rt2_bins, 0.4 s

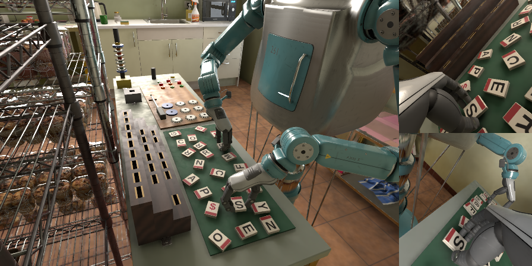R 279 -51 23, 0 1 -100, -3 100 1, 29, tips 15 23 124, 21 67 125, 4 66 126. L 349 216 23, 1 0 -100, -98 20 -1, 29, tips 15 -24 125, 21 -67 126, 4 -67 125. Base. Camera 597 563 501, -30 -79 -53, -94 33 3

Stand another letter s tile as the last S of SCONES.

0 128 128 136 128 128 128 218 128 128 128 128 128 128 128 128 128 128 128 136 128 128 128 218 128 128 128 128 128 128 128 128 128 128 128 128
